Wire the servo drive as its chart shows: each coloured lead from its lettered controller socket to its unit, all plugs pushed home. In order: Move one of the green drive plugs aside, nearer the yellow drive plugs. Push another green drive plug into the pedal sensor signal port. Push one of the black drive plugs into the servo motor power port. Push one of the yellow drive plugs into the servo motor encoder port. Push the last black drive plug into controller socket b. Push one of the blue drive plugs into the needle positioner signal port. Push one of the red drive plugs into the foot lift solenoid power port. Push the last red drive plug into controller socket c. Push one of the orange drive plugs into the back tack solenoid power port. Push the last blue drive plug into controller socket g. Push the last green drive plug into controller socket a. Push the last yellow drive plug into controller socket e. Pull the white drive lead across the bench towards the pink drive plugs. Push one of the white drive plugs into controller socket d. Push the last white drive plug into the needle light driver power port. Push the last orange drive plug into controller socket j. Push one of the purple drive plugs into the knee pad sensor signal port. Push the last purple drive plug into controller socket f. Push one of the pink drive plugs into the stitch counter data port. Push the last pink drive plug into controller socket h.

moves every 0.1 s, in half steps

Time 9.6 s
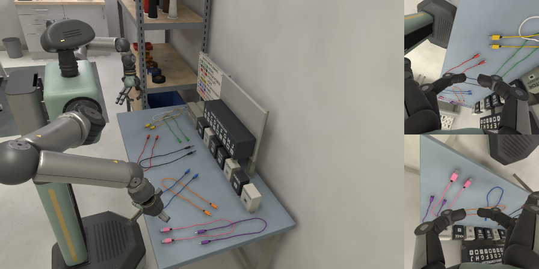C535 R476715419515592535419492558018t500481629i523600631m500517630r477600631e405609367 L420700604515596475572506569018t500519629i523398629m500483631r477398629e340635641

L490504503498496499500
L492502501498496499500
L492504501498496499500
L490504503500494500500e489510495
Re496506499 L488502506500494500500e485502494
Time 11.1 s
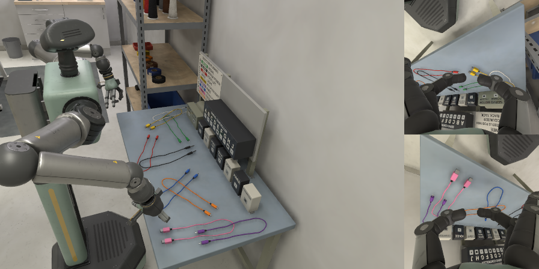C535 R475715419516592535419492558018t500481629i523600631m500517630r477600631e405610367 L390714623535593485519508598018t500519629i523398629m500483631r477398629e297637612

L476510513501486498500
hold
L499500502
hold
Lt500499500
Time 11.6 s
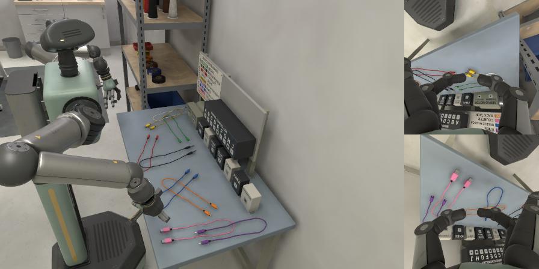C535 R475715419515592535419492558018t500481629i523600631m500517630r477600631e405610367 L388715624536592487515508599018t500519629i523398629m500483631r477398629e294637608

L514502498m500501500
L535504493
L561508490
L583510491499504502500e568510576
L592514485499512502500e585512583
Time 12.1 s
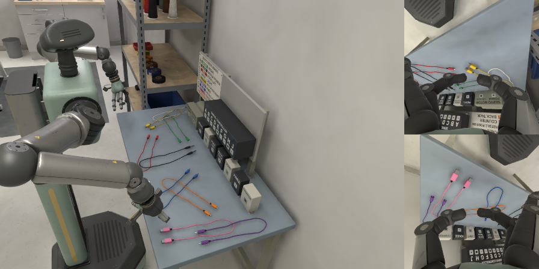C535 R475715419516592535419492558018t500481629i523600631m500517630r477600631e405610367 L400716622535593486517508598016t500518629i523398629m500484630r477398629e304639620

L595516477500520503500e600508584
L594516469500526503500
L591518462500528503500
L590518461502528504500
L590518461502528504500
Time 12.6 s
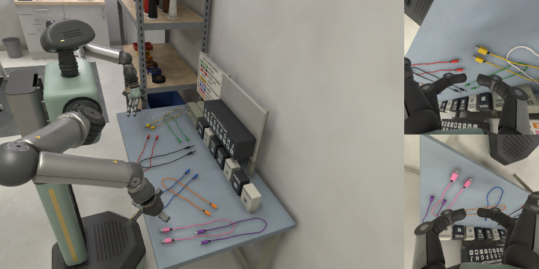C535 R476715419515592535419492558018t500481629i523600631m500517630r477600631e405610367 L429722613527594479542509591016t500518629i523398629m500484630r477398629e336640640

L590518461503528502500
L590518461503528502500
L590518461503528502500
L588516460502528501500e625504501
L586518458502528501500e626498492
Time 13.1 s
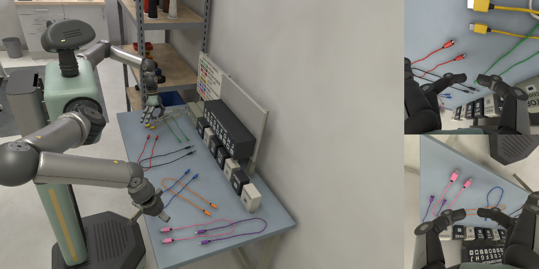C535 R476715419515593535419492558018t500481629i523600631m500517630r477600631e405610367 L454727602518595474564509576016t500518629i523398629m500484630r477398629e371643644

L588518460503530502500e627504480
L586520458503530502500e624510471
L586522458503528502500
L580534461504528501500
L563550467504528501500
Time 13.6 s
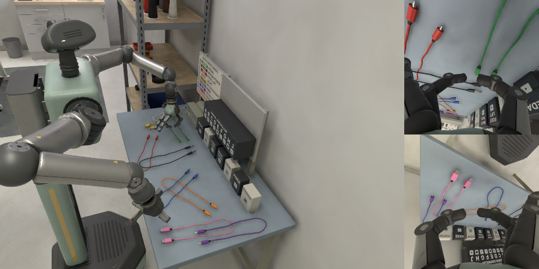C535 R476715419515592535419492558018t500481629i523600631m500517630r477600631e405610367 L478736591507596474583509556016t500518629i523398629m500484630r477398629e404645635

L541556477504522501500
L516552492503512500500
L498536499
hold
L497500500
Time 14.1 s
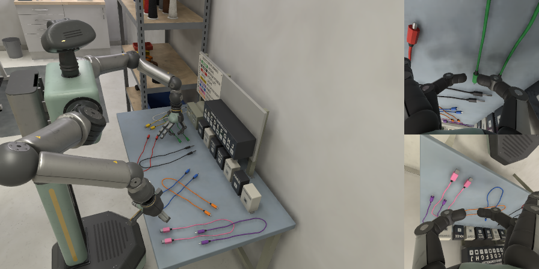C535 R476715419515592535419492558018t500481629i523600631m500517630r477600631e404610367 L481745589505597475587509549016t500518629i523398629m500484630r477398629e413650630

hold
hold
L500500500
L501504498
L502506497501502498500
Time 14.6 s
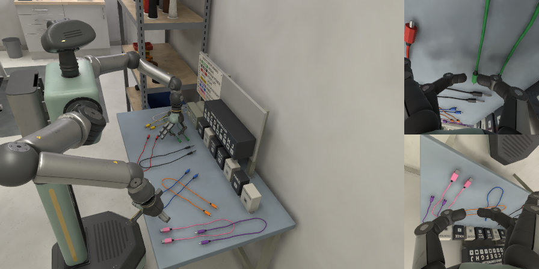C535 R476715419515592535419492558018t500481629i523600631m500517630r477600631e404610367 L482746589505597475587508549016t500518629i523398629m500484630r477398629e413650629

L503506495
L503506495
L502508497
L502506497
L503506495
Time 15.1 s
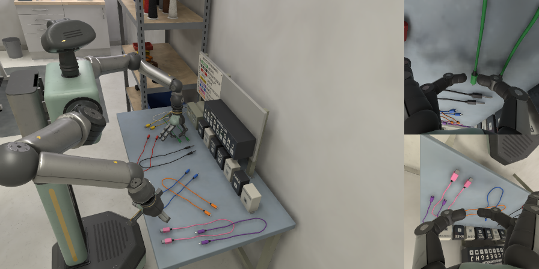C535 R476715419515592535419492558018t500481629i523600631m500517630r477600631e404610367 L484748587505597475587508548016t500518629i523398629m500484630r477398629e415651628

L503506495
L502506497498502499500
L501508498
L498508499
L498508499
